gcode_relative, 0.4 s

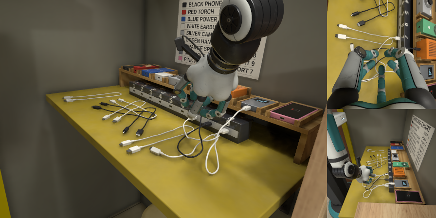R 427 -243 131, 29 57 -77, 75 -64 -19, 33, tips 0 -25 146, 24 -8 147, 14 20 146, -14 20 146, -24 -8 147. Base. Camera 28 -582 300, 62 71 -34, 77 -64 5

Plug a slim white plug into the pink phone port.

G91 G1 X-30.6 Y12.1 Z-3.3 A-0.2 B0.0 C15.8 S32.7
